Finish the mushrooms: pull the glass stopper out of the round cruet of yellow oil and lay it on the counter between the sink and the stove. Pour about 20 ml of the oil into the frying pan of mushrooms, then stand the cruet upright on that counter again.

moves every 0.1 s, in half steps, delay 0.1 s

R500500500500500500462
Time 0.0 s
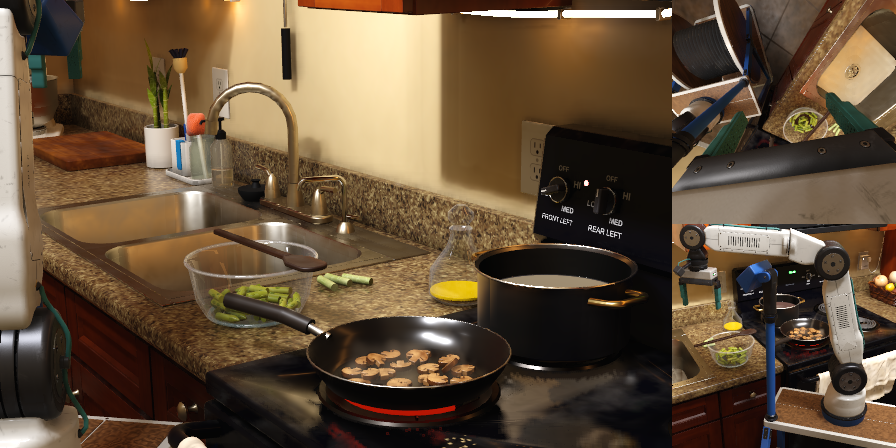C513 R393546678500600500521500598110

R512500507
R529500517501498498500
R557500529500496496500
R585500533500494496500
R606502529500494496500
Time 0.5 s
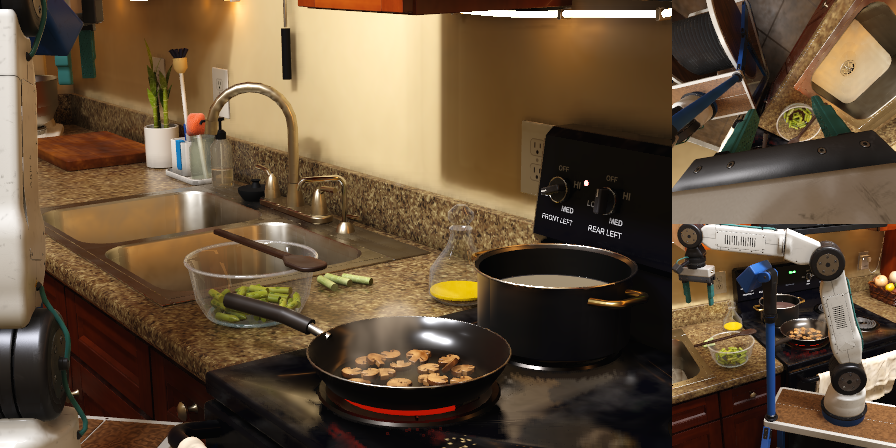C513 R402546682502600500519500598072

R612500514501496494500
R614498499501496494500
R615498486500496496500
R616500479502496497500
R615500477503496495500
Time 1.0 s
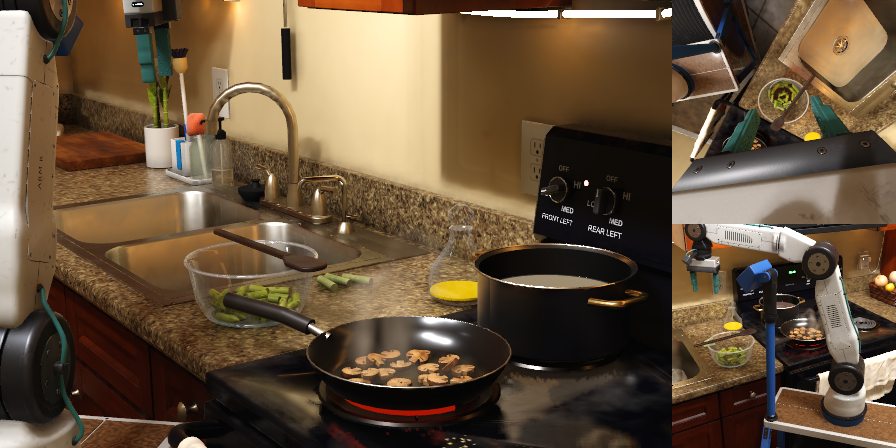C513 R433546683505600501515499599072

R615504477501494494500
R614510478500492493500
R613518480501490491500
R611526481503488488500
R609538484502486485500
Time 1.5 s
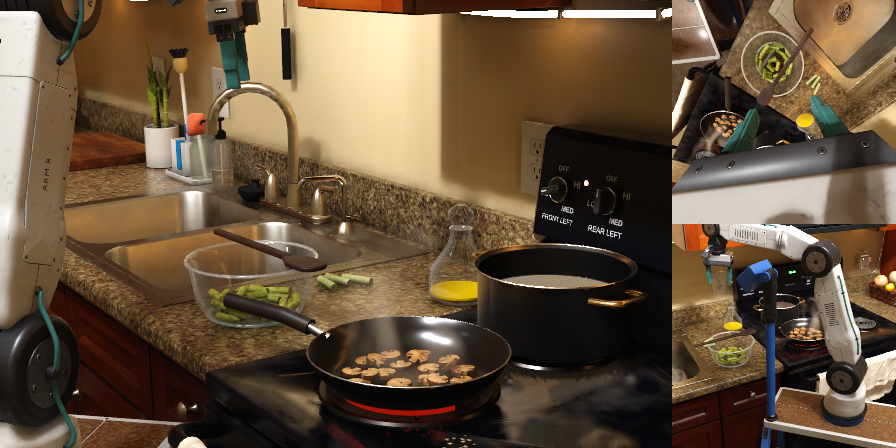C513 R465549677510599503507496600072

R607544488503482483500
R606554490504478481500
R600562491506476478500
R595570492505474475500
R588574496505472475500
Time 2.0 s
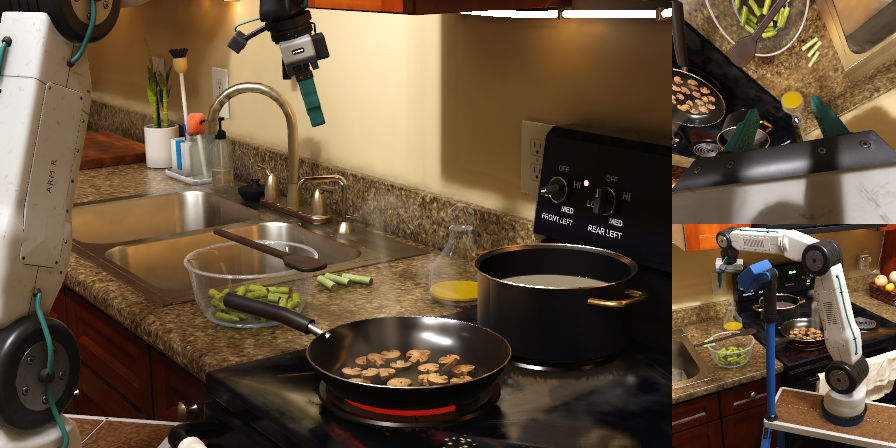C513 R494563674526596510487493599072

R586578499505472475500
R583580500506470473500
R582582499506470473500
R579580500506470473500
R573574501505472475500
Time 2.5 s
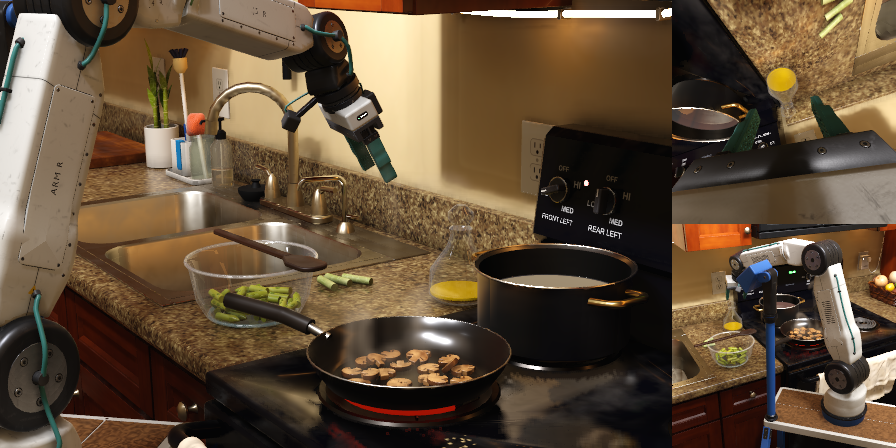C513 R518585674542587524459495591072

R564564500506476478500
R548550500503482483500
R532534500503488488500
R515518502
R504506500501498498500
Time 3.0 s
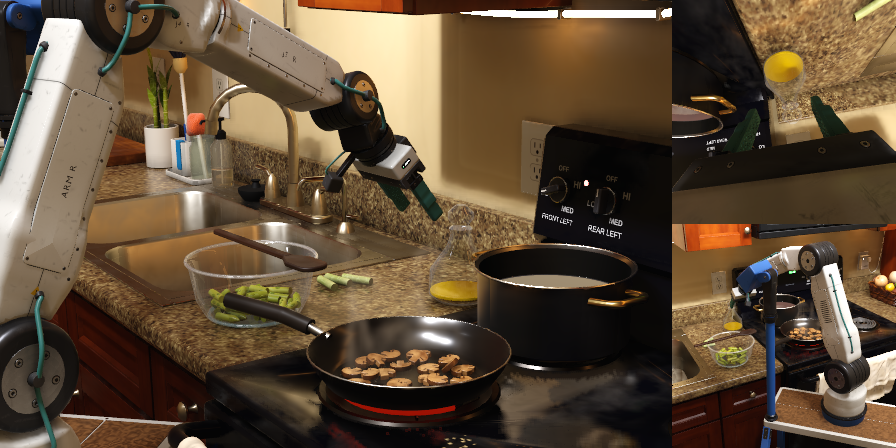C513 R532599673550579535443500582072

R500500500
R500500500
hold
hold
hold
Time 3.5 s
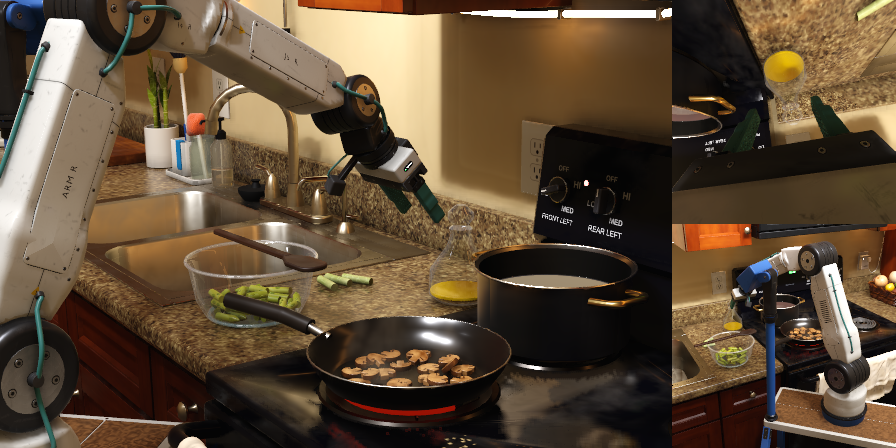C513 R532600674550579535443500582072

hold
R515504511
R531510523
R545518533
R553518540
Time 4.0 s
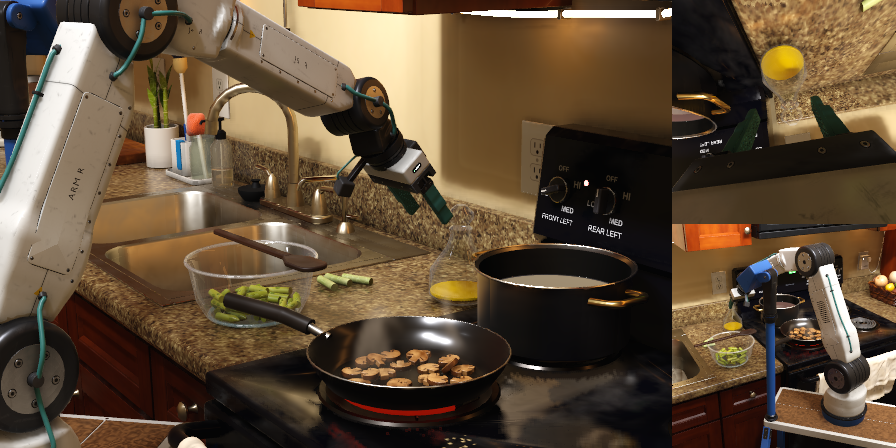C513 R537601677550579535443500582072

R553520540
R545516533
R534512525
R524510519
R513504510
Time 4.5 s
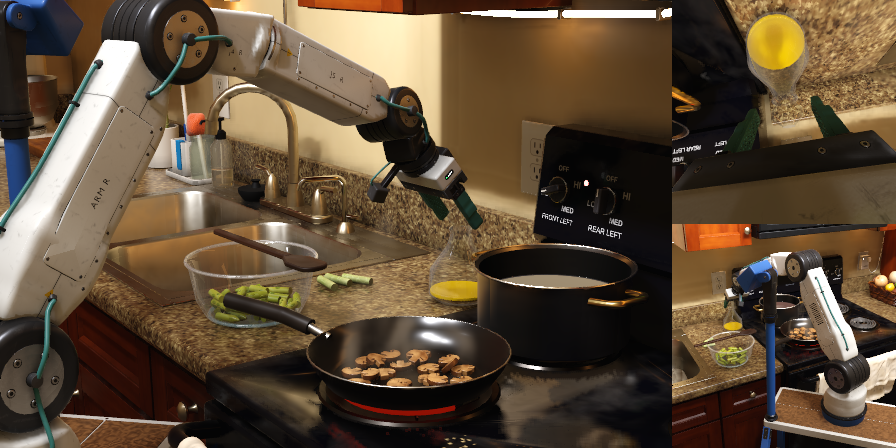C513 R549606686550579535443500582072

hold
hold
hold
R500500500501500498463
hold
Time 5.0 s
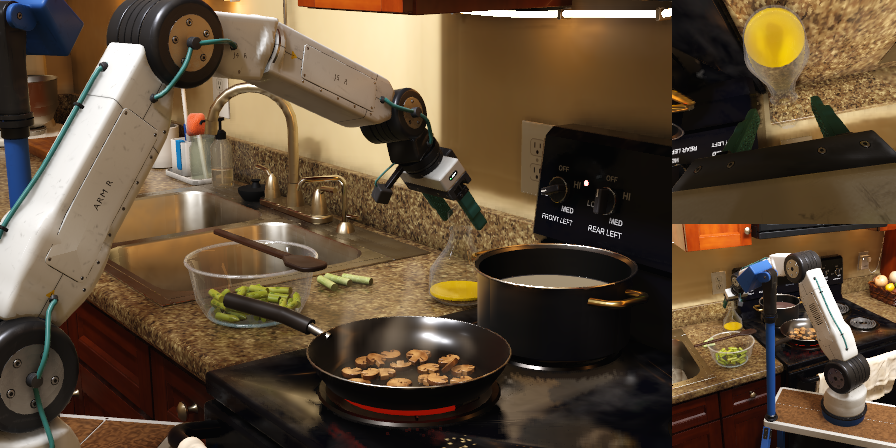C513 R550606687550579535443500582072

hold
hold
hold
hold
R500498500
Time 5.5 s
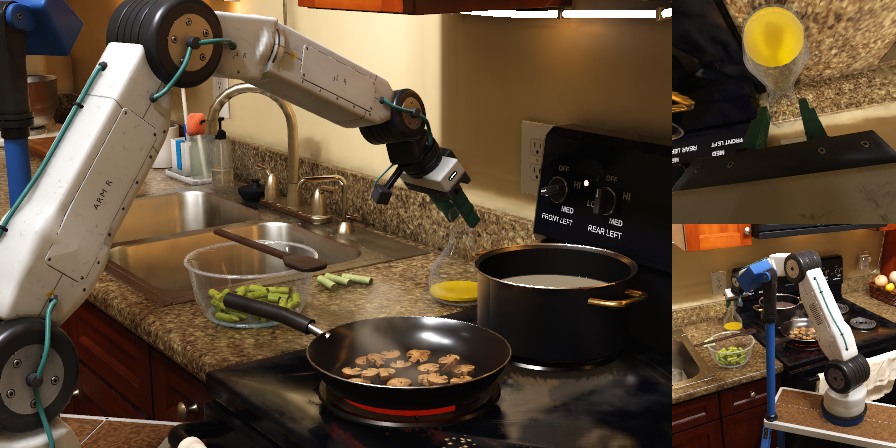C513 R550606687551579535443500582041

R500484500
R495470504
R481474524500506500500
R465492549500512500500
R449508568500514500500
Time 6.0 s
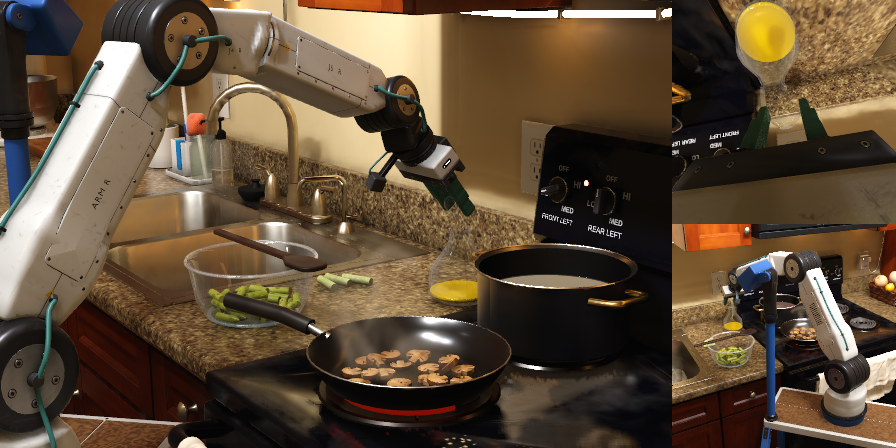C513 R547602691552579534446500584042

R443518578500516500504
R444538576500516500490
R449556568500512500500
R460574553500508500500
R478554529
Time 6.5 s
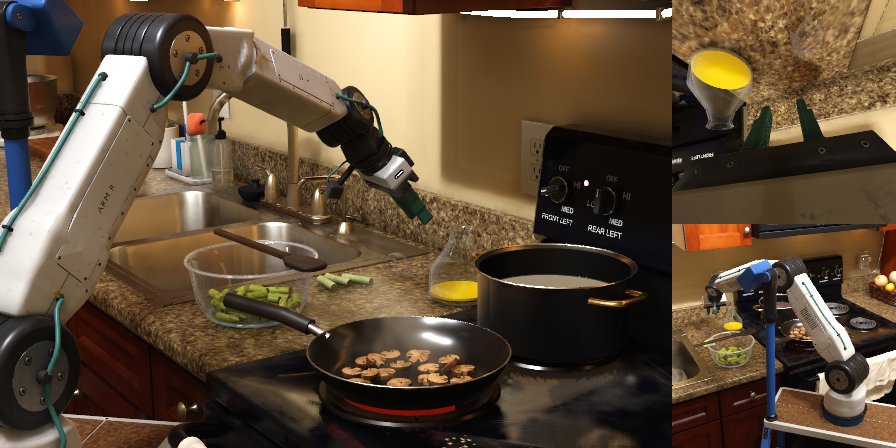C513 R533612710556579526457500590034

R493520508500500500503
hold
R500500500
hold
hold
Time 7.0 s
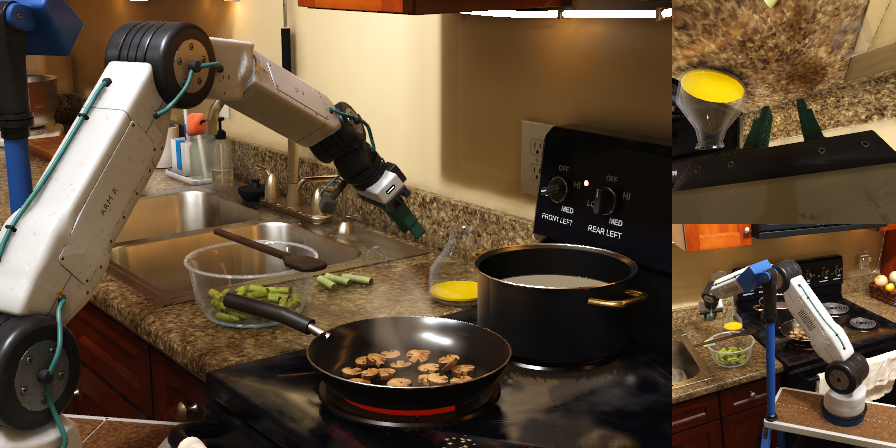C513 R531617712556579526458500591035

hold
R498502503501506503527
R492504509502514508500
R485508517503524515500
R483510520504532521500
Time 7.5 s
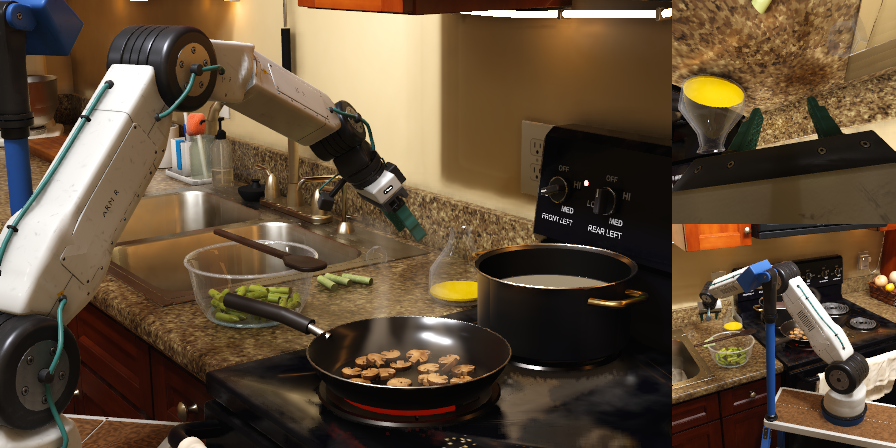C513 R530617714554581522465498594062

R481512524505534524500
R479512525504536525500
R478512526504538525500
R479512527507538525500
R477512528507538525500
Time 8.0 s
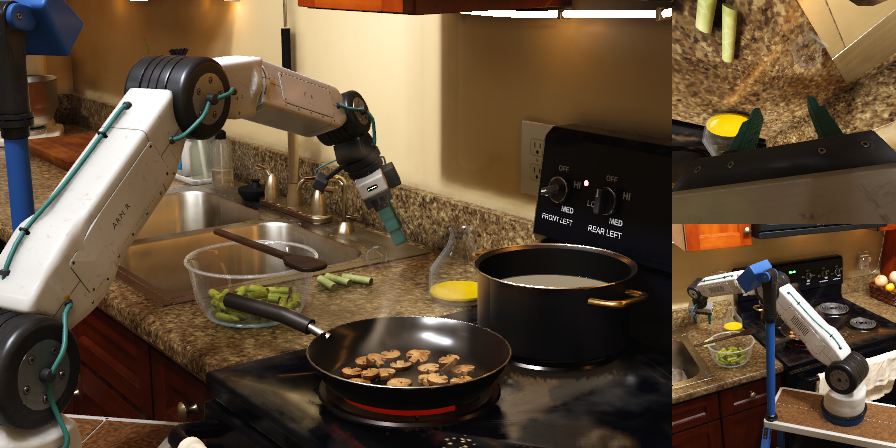C513 R524621720539591509501489599062

R477512528504536525500
R479512527504536525500
R480512526505536524500
R481512524504530521500
R483512520504524516500
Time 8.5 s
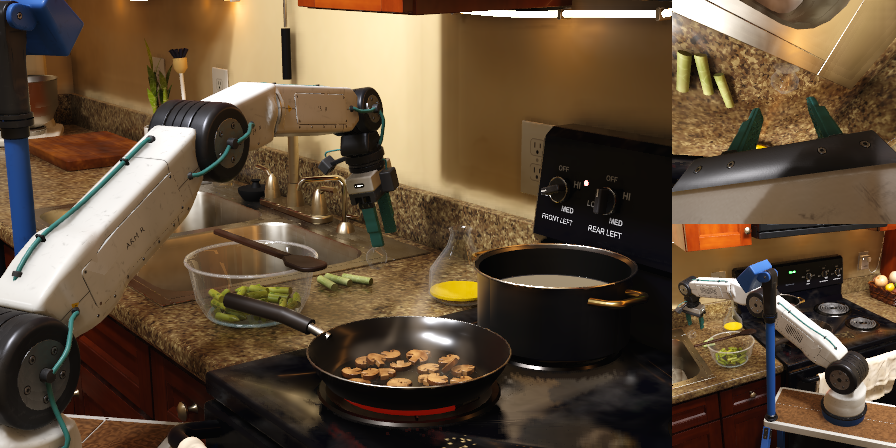C513 R518624728520598503537490592062

R489522515503518511500
R491532511502510508500
R496538507
R498536503502502501500
R499532502
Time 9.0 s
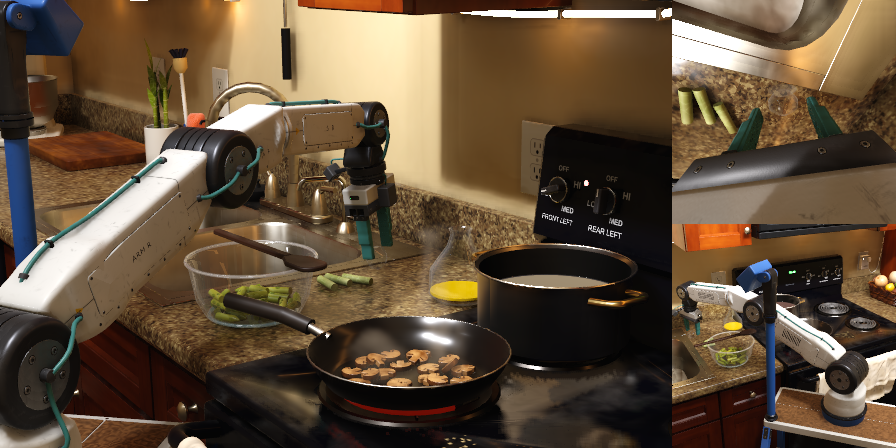C513 R516632731512599503548491587062

R499526502500500500500
R499516502
hold
hold
R497500501
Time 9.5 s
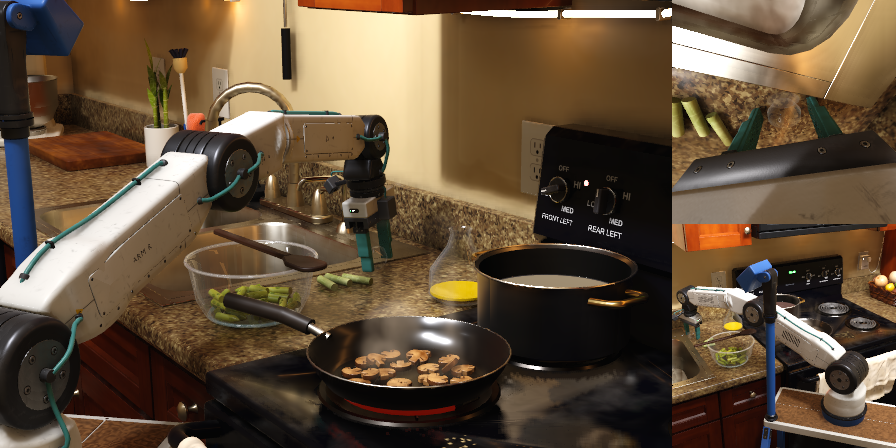C513 R516636732512599503549491587062

R494500503
R494498503
hold
hold
hold
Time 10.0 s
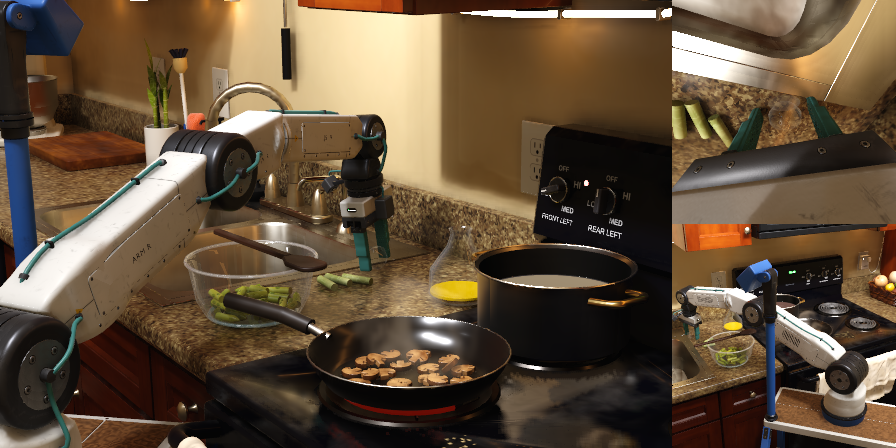C513 R515636732512599503549491587062

R500500500500500500472
hold
hold
hold
hold
hold
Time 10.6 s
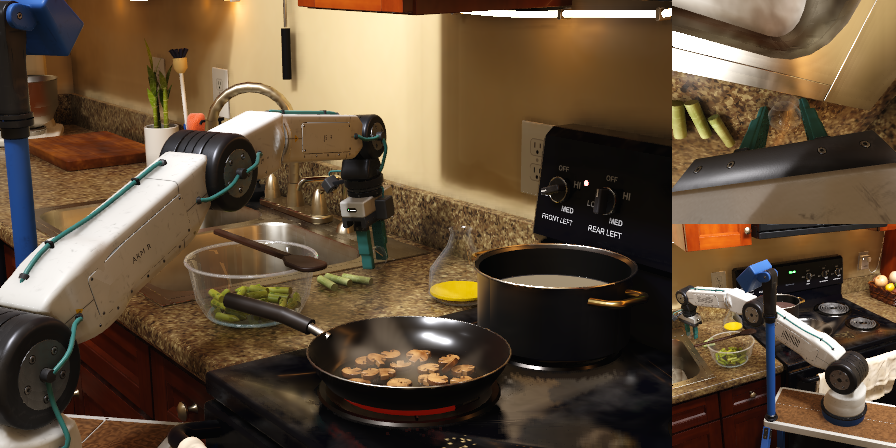C513 R515636732512599503549491587042

R501492498
R501476498
R505468491498492499500
R512474479497482501500
R522484471496472502500
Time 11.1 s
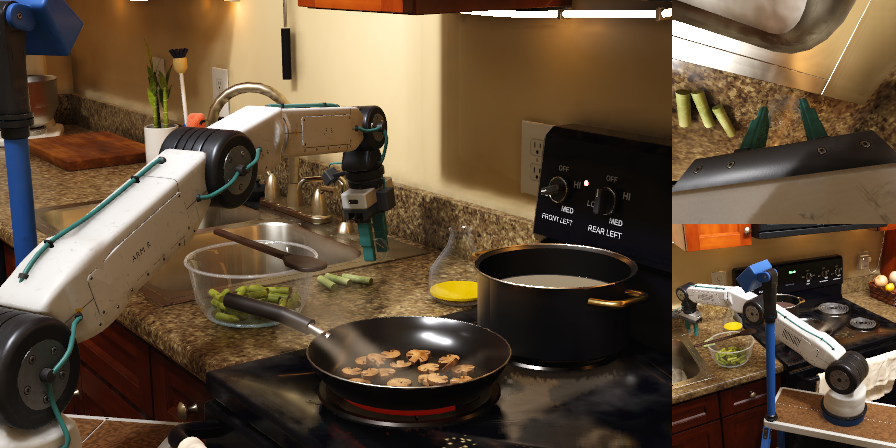C513 R516632731512599503545492589042

R527494462495464501500
R529498459493462500500
R530498457493460500500
R528500461493462500500
R526498464495468501500
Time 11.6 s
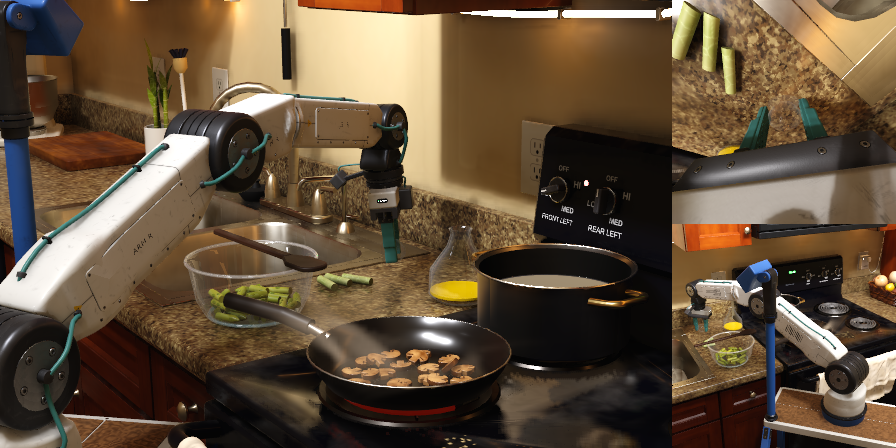C513 R523631720510600501511498599042

R518508473496476502500
R512522484497486501500
R504528493498494499500
R499524497
R500512500
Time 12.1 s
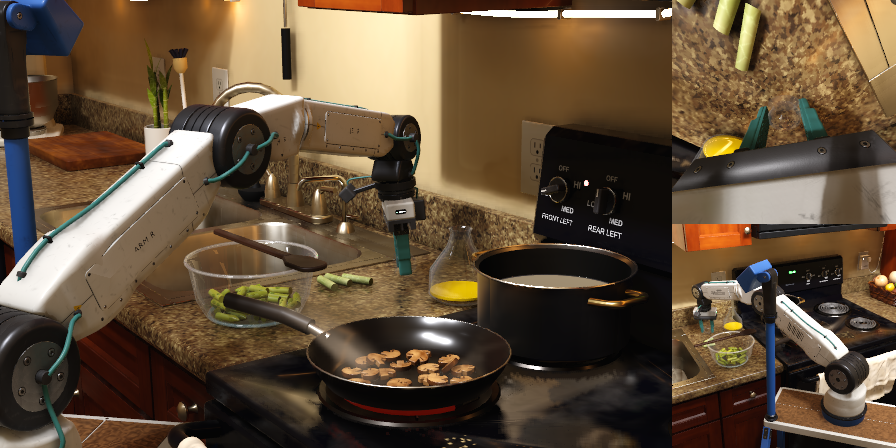C513 R527635715509600500495500600042

R500506500
hold
hold
R500500500500500500540
R500500500500500500540
R500500500500500500540
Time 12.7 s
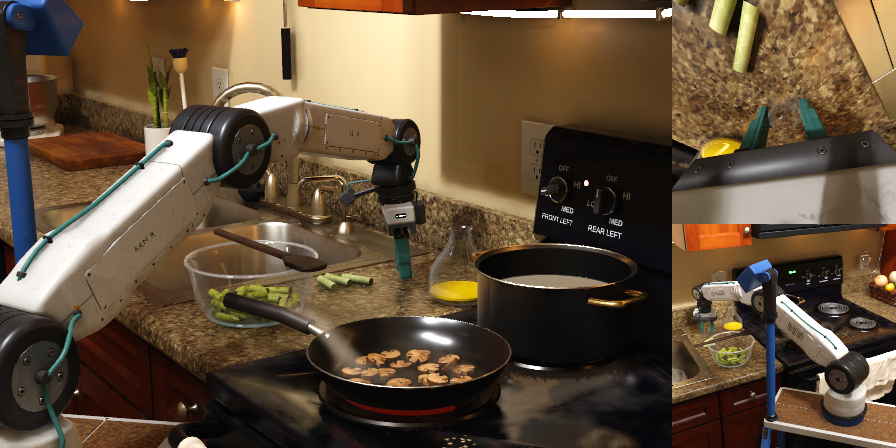C513 R527636715509600500495500600042

R500500500500500500540
R500500500500500500528
hold
hold
hold
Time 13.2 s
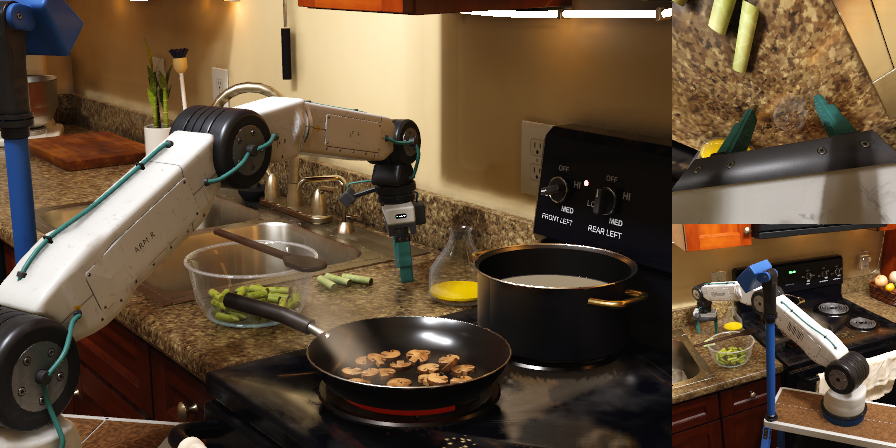C513 R527636715509600500495500600082

hold
hold
R498496499
R494476499
R491452499
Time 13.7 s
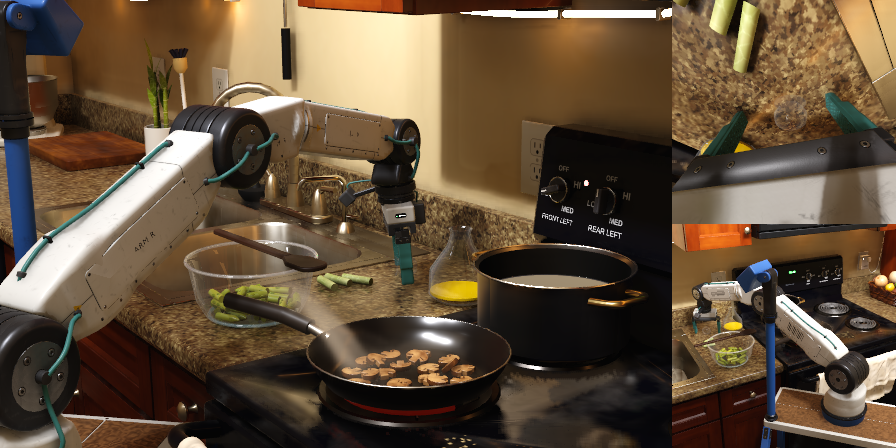C513 R527636715509600500495500600110

R489424496502498497500
R488412484502496492500
R500432465506490478500
R514468448508484466500
R519488439509482461500
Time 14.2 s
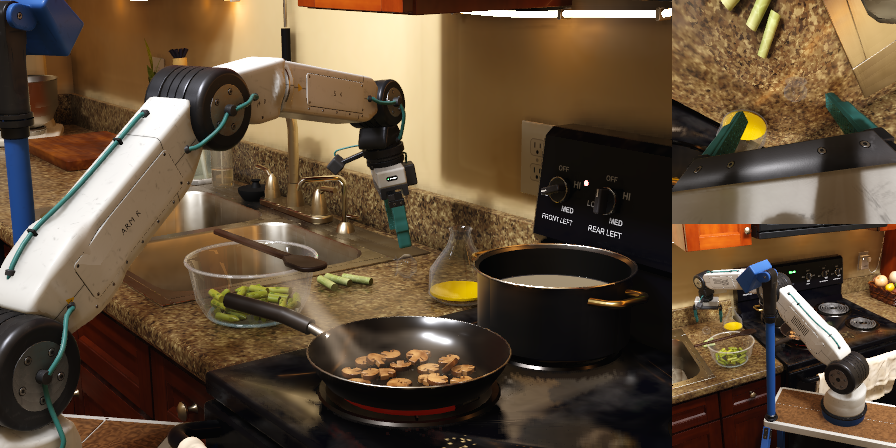C513 R526618710521598504490498599110

R522500439509482461500
R521502440510484459500
R519500439510484459500
R518500441510482459500
R520502442509482461500
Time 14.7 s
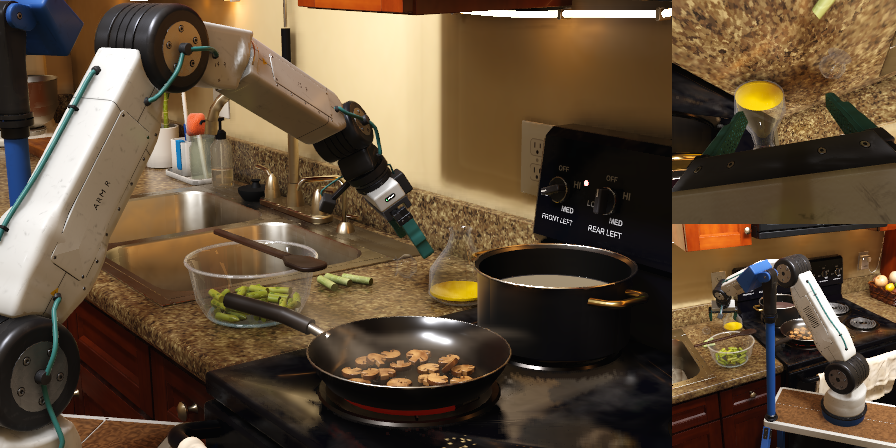C513 R532618693554582519472496596110

R516500449508484466500
R513500457507488472500
R509500468504490477500
R507500476504492481500
R505500484503496488500
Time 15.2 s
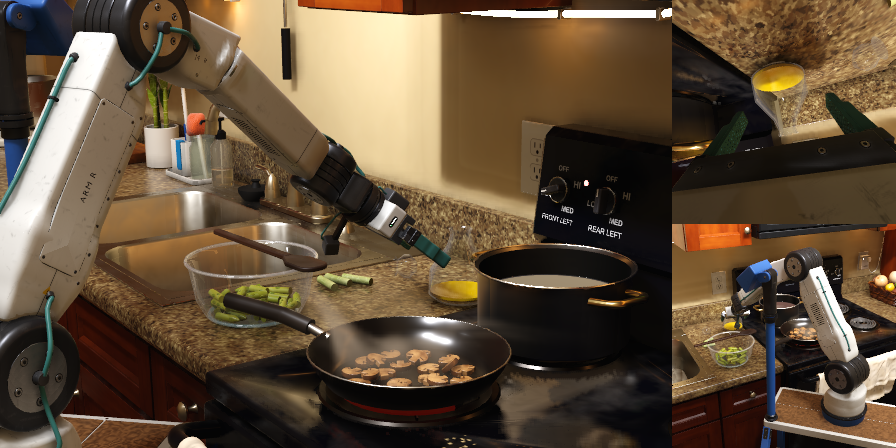C513 R535618681571563532459500591110

hold
R500498500500500500500
hold
hold
hold
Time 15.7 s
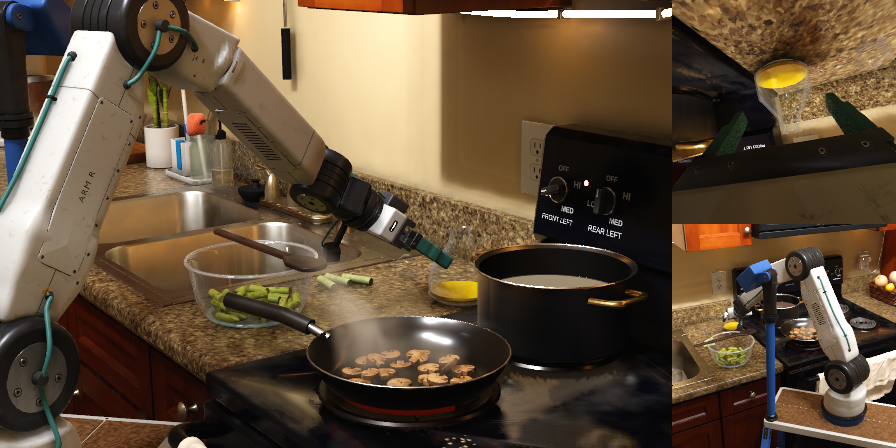C513 R535618680572560534458500591110

hold
hold
hold
R511508504
R523518509
R533528515
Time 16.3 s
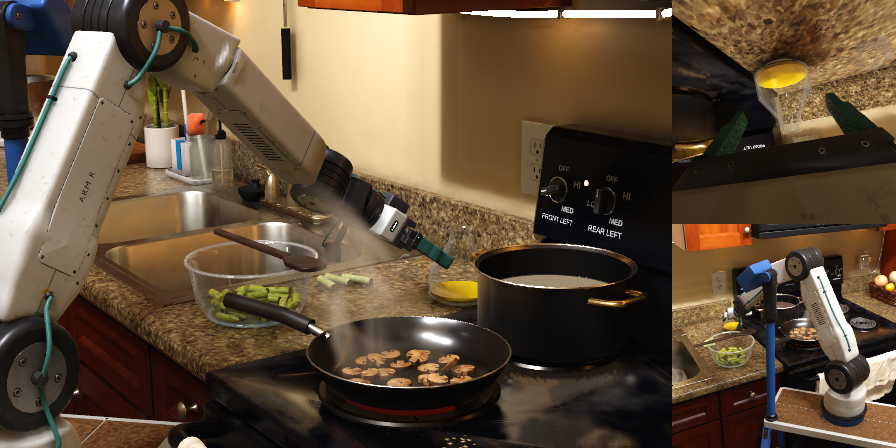C513 R536618680572560534458500591110

R537530517
R538530515
R534526513
R531526514
R529524514
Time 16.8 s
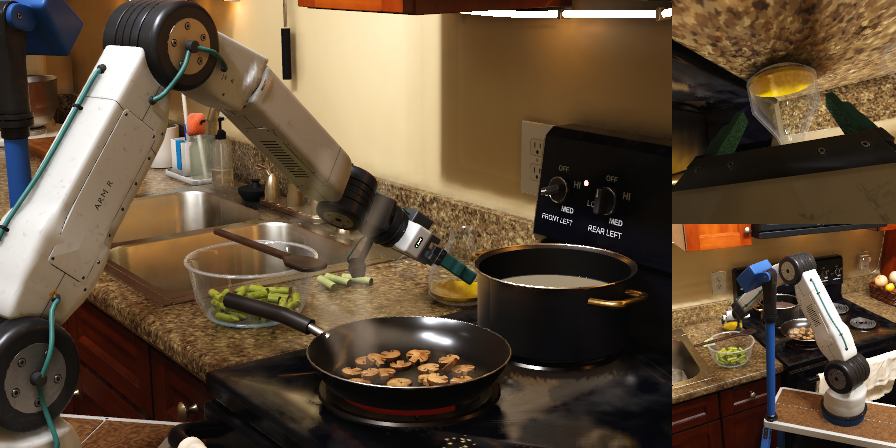C513 R546626684572560533458500591110

R523520511
R518512508
R509506505
hold
hold
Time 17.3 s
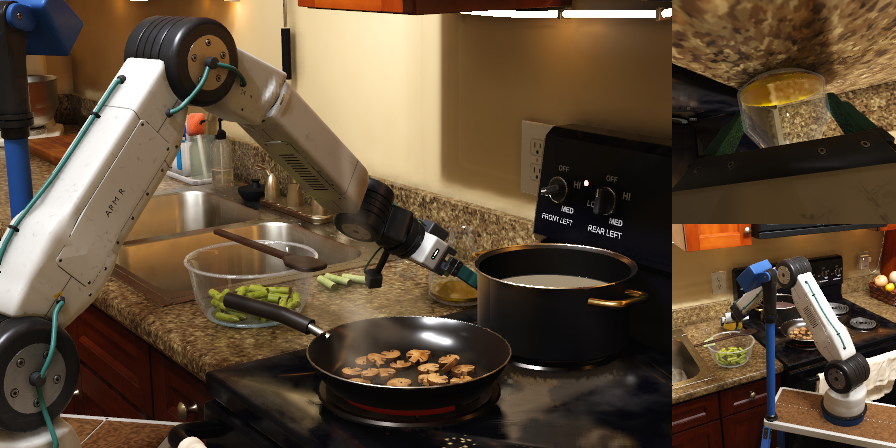C513 R552631687572560533458500591110

hold
R500500500500500500460
R501500498500500500460
R501500498500500500460
hold
R500500500500500500490
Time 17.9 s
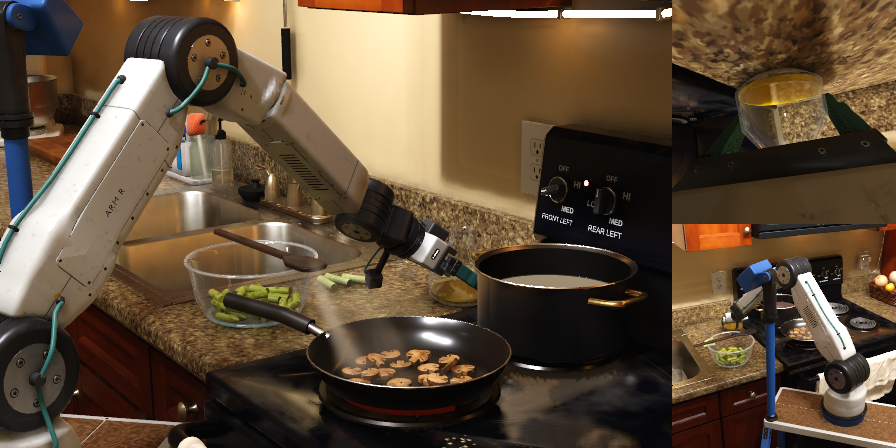C513 R552631687572560534458500591102

R500500500500500500490
R497488498500500500490
R492468498
R479440488501502498500
R462418473500506500500
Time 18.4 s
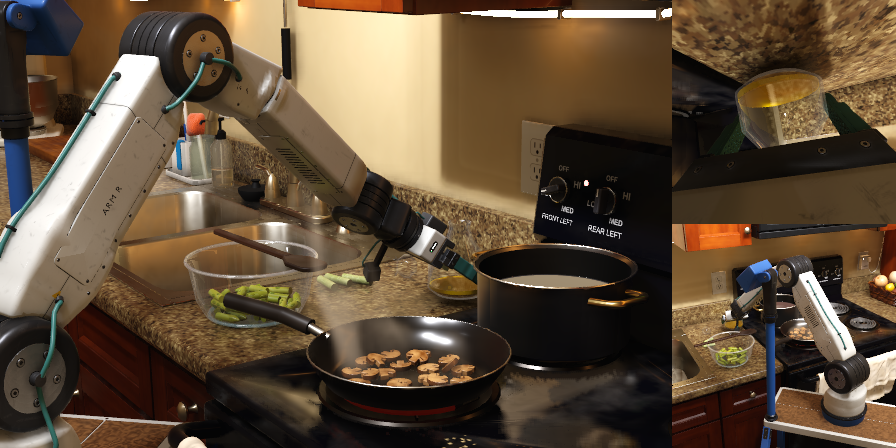C513 R551627686572560533458500591102

R443414458500512500500
R426430443500516500500
R422444431498522499500
R423452421494528499500
R432460410484532500500
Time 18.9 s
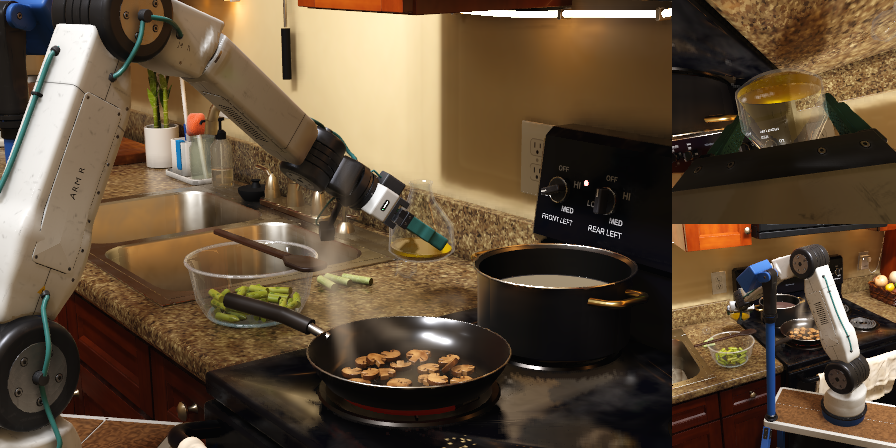C513 R533608672577560522472501596102

R445468396475538499500
R462478390469544498500
R478486395464544498500
R487492395461544500500
R489492396458542501500
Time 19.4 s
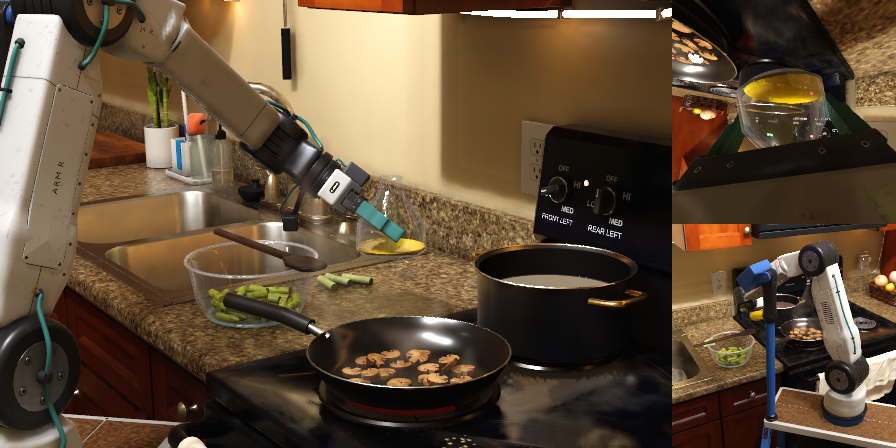C513 R522601643578559477508527596102

R487494395455536506500
R487496395452530511500
R490498397451524518500
R491502404449516524500
R491504412451506529500
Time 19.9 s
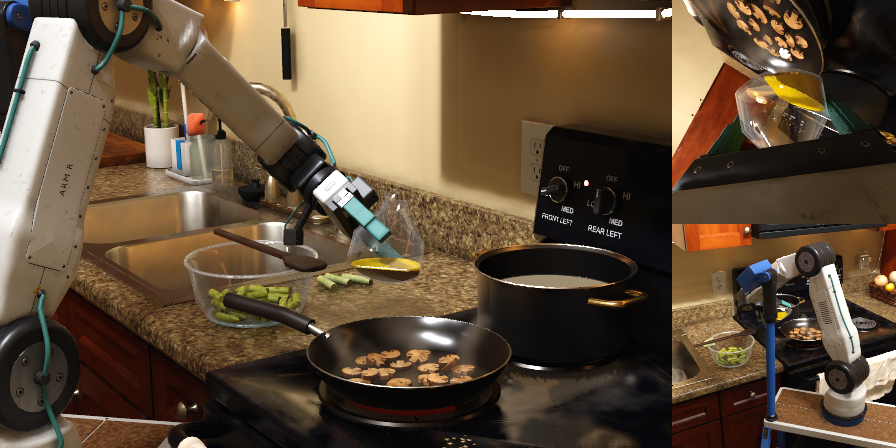C513 R519600615560546434526566570102

R495506421455498534500
R497508426457496538500
R497508433459494539500
R497508438462492538500
R497508445467494534500
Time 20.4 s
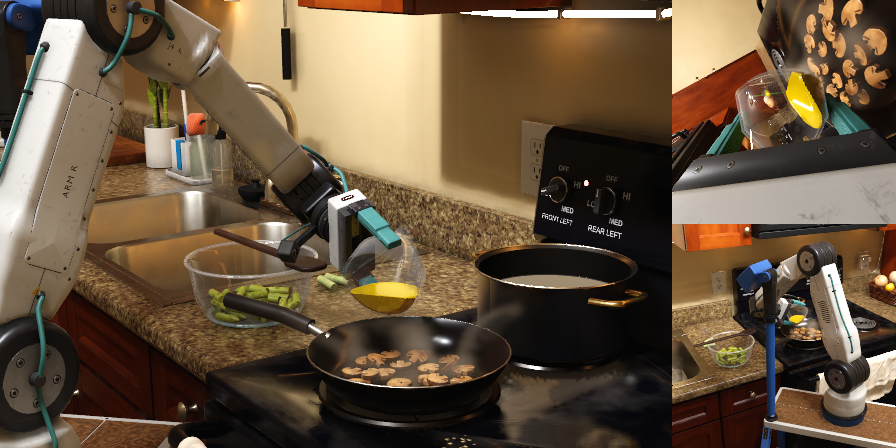C513 R517602595549533419497593537102

R499506458476494525500
R498504471483496518500
R497500485490498510500
hold
hold
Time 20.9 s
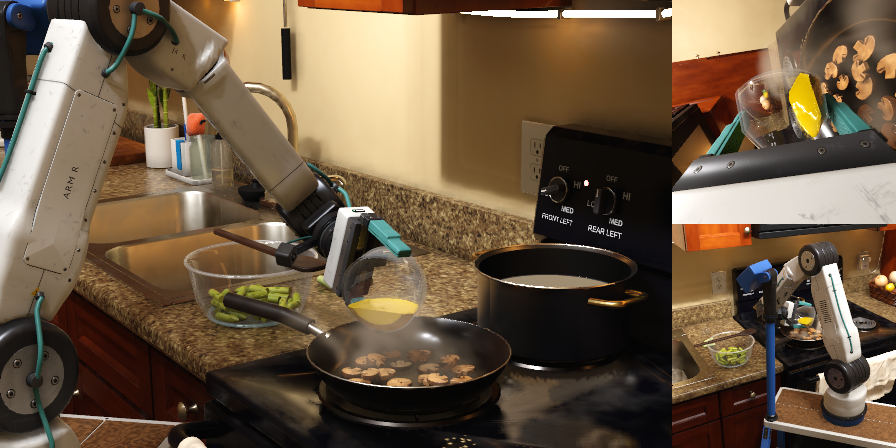C513 R517604586546528416478596519102

R500498500
hold
hold
hold
hold
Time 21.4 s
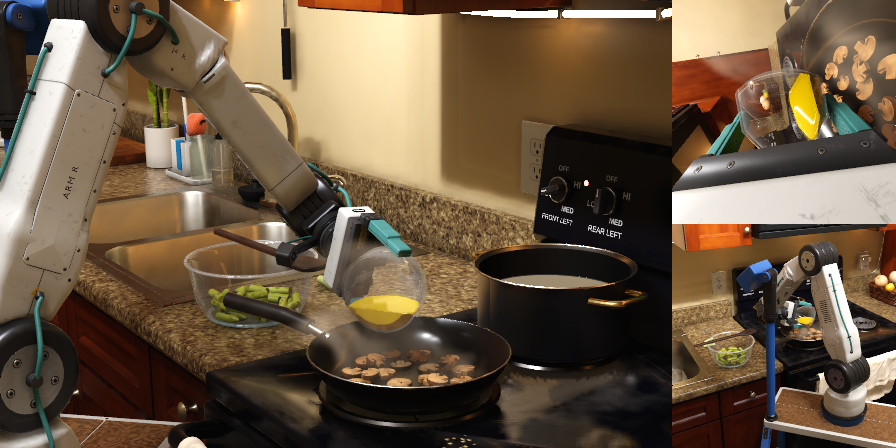C513 R517604586546528416478596519102

hold
hold
R508504502486492524500
R516506505472484548500
R519502507469482554500
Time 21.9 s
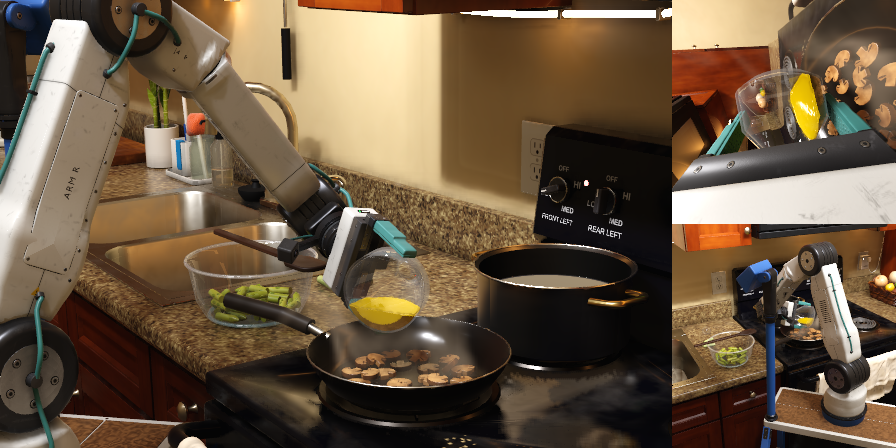C513 R518605586546527416465593511102

R518498508475484548500
R510498506485492526500
R503498502
R497498501
R491498499
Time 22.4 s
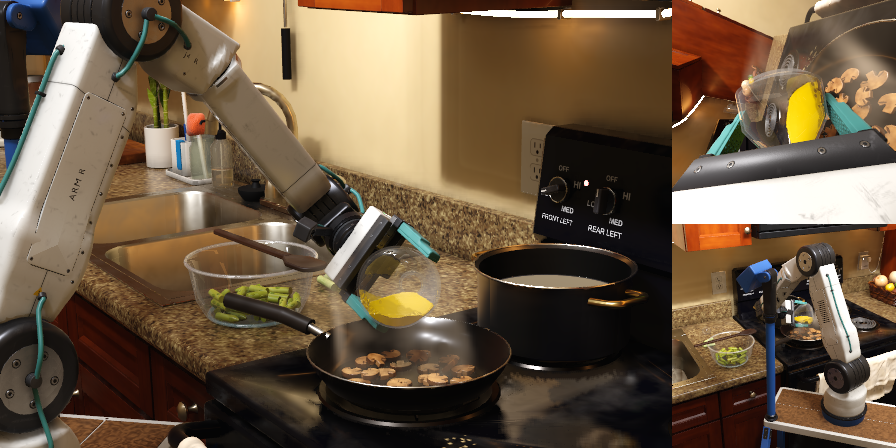C513 R521605588546527416441580493102

R482498499501500498500
R473498498
R465498496502502497500
R458496492
R451494485
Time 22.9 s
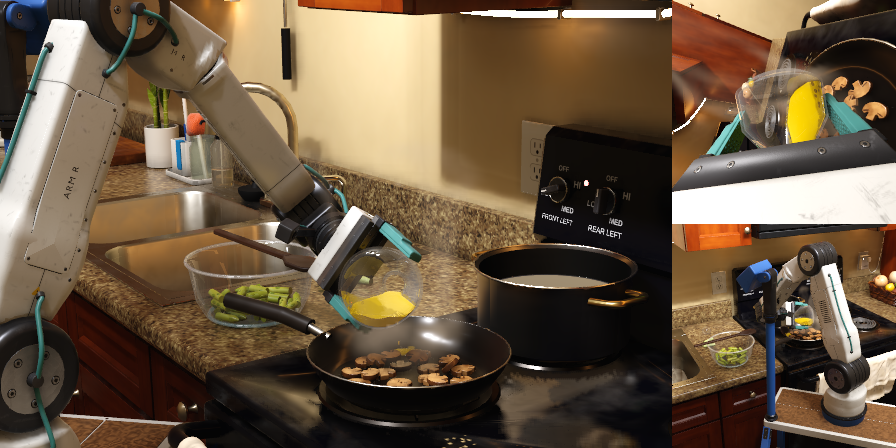C513 R514604587546527416442582495102

R447492476
R446494466499500502500
R449496456498498503500
R456498449498498503500
R464500442498500503500
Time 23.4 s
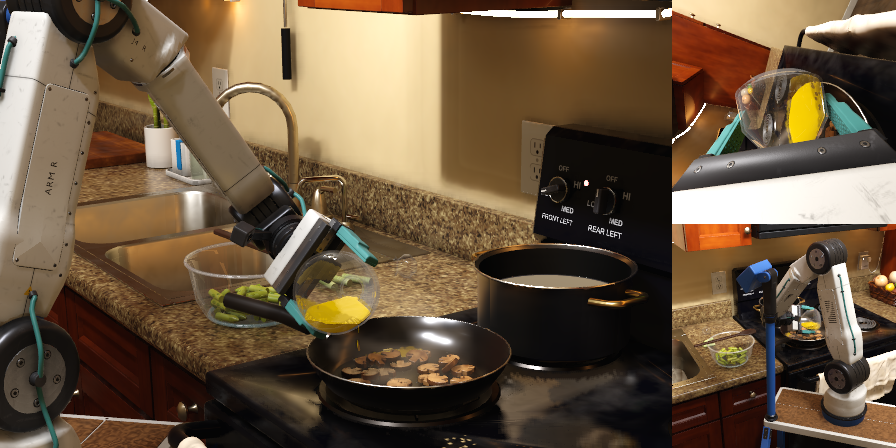C513 R500603578547527416441581493102

R474502437498500503500
R485502434498500503500
R495502432498500503500
R504502433498500503500
R517500436498500503500
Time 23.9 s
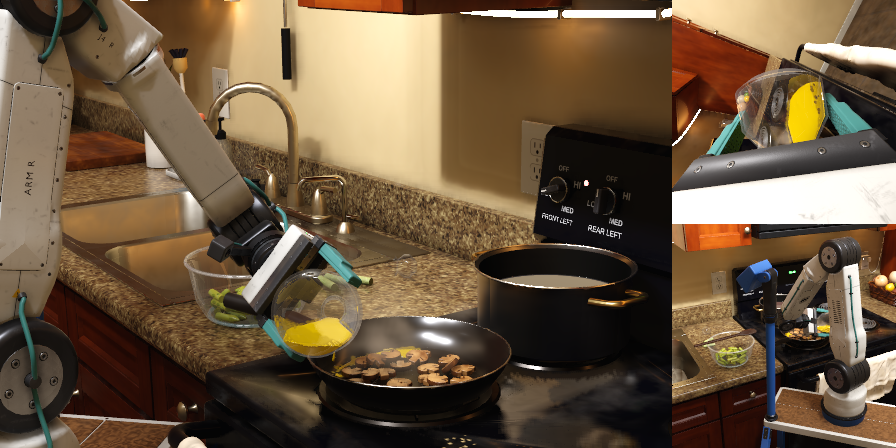C513 R496604560547527416439579492102

R527498437498498503500
R538498443
R545498450499500502500
R555498458
R561496466497498501500
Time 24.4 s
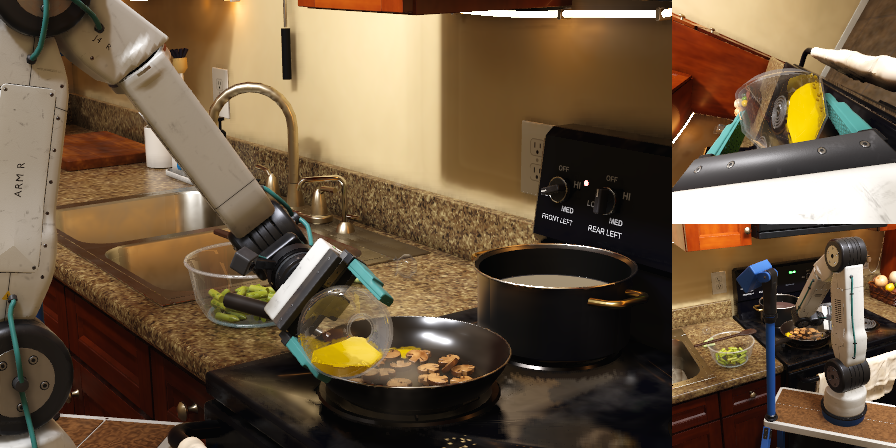C513 R506604544546528416436577491102

R566496478497498501500
R570496487
R573496498
R571496509
R569498521
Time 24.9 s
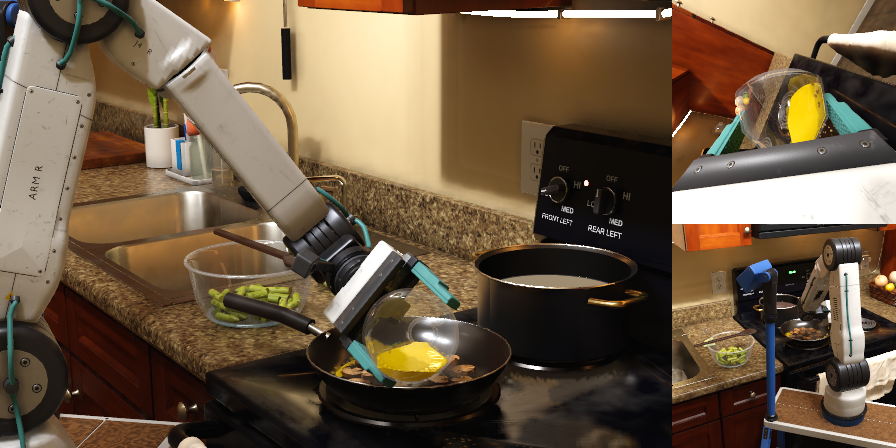C513 R524604539546527416436576490102

R566498529
R559498539
R549498547501500498500
R541498556
R534498561
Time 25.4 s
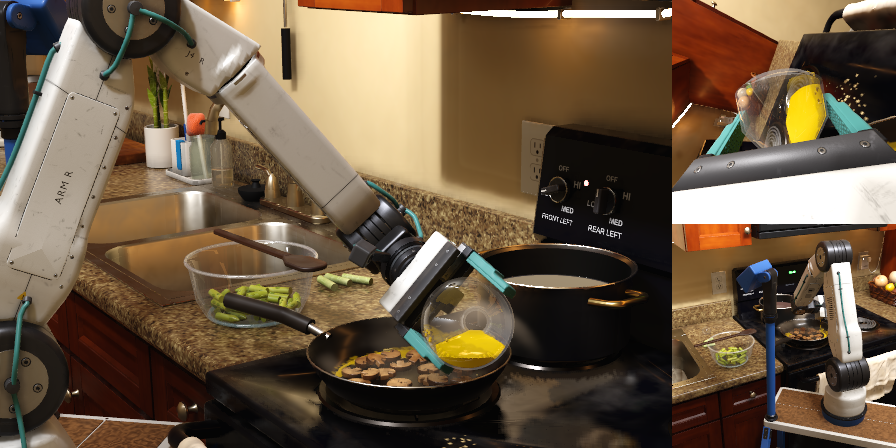C513 R540604549546527416436576490102

R523500564501500498500
R512502567
R502502568501500498500
R490502568
R478500566499500497500
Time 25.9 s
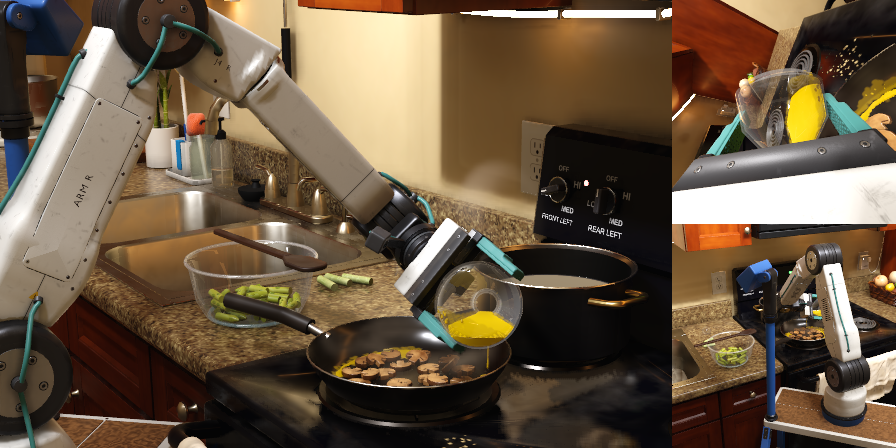C513 R544604568546528416437577491102

R469500561
R465500552501500498500
R464498539
R463496525498500503500
R462496513498500503500
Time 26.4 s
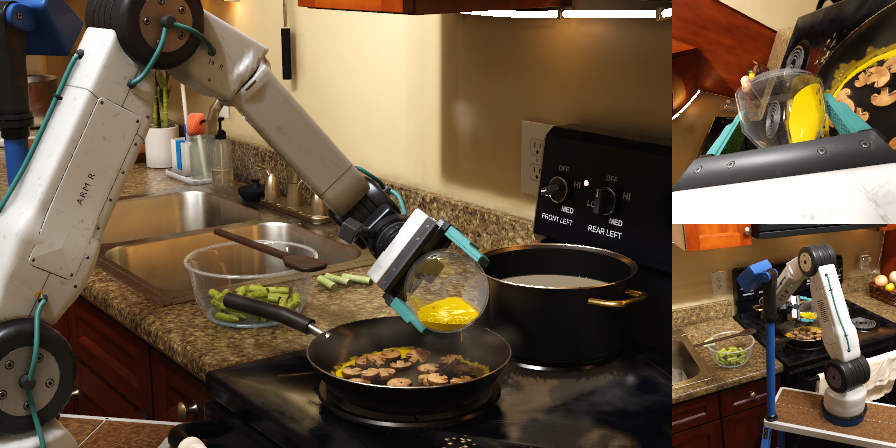C513 R535604582547527416438578491102

R459502504510506483500
R456508495524514458500
R462502494528518447500
R472494496526516451500
R485494498516510472500
